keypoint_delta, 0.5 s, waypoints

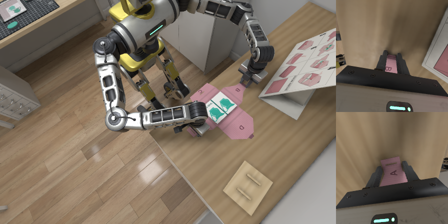R 62 747 220, 0 100 0, -66 0 75, 57. L 333 747 457, 0 100 0, 66 0 -75, 25. Base. Camera 759, -7 92 38, 100 8 0

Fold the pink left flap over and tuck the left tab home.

R501501500502500496496500502 L478501481537494537543494531 B500500500
